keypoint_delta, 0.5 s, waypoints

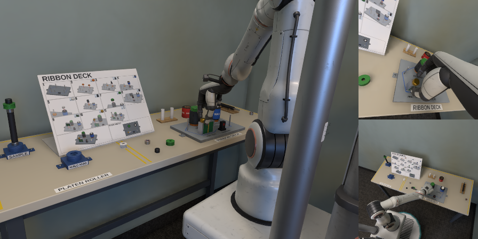R 125 361 1116, -12 99 6, -33 -9 94, 24, tips 21 35 177, 21 99 178, 9 62 98, -14 58 88, -31 56 79. Base. Camera 450, 2 32 95, 100 -5 0

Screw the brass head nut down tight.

R502500507507500499486501477t500500500i500498500m500500507r500499505l500500504 B500500500
